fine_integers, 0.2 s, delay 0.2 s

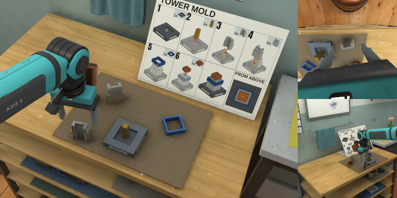R 512 -22 909, 0 0 -100, -25 97 0, 84. Camera 61 -431 1679, 60 26 -76, 44 -90 4
51188,-2244,90894,3881,-31144,11,8384

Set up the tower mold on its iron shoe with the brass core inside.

51173,-2273,88005,3870,-31144,-3,8384
